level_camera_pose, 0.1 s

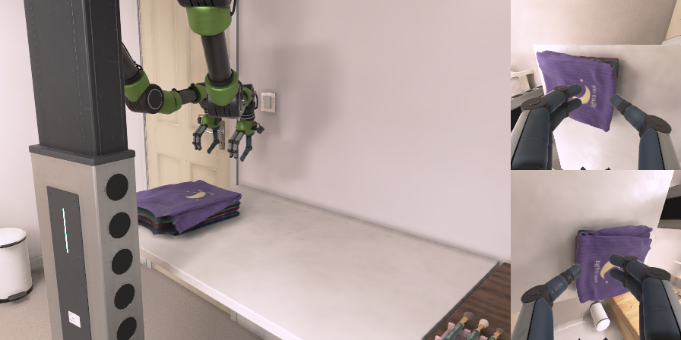R -61 357 1625, -25 93 -27, -54 -37 -76, 39, tips 0 -29 146, 12 28 146, -12 27 147. L -210 357 1767, -25 93 -28, 70 37 61, 40, tips 0 29 146, 12 -28 147, -12 -28 147. Base. Camera 590, 0 25 97, 100 -1 0
R485589656475593473446463424039t500500500i500500500m500500500 L447589692475593472570537561040t500500500i500500500m500500500 B500500500

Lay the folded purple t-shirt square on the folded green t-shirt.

R485589656474593473446463424039m500501500 L448589692475593472570537561040 B480516500
